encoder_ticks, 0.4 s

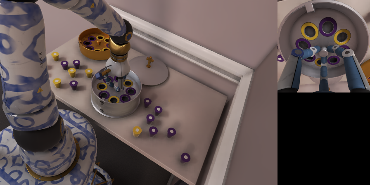R joints -41 10 -45 129 10 44 -61, 391 -9 81, 1 -1 -100, 65 76 0, 20, tips 0 -19 146, 15 9 146, -14 9 146. Torso joints 449. Base. Camera -44 -277 664, 60 23 -77, 51 -85 14
1585,2161,1535,3511,2158,2554,1358,20,0,-19,146,15,9,146,-14,9,146,449,0,0,2048

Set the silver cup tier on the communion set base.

1586,2163,1536,3512,2160,2551,1356,26,0,-21,146,18,11,146,-17,10,146,449,0,0,2048
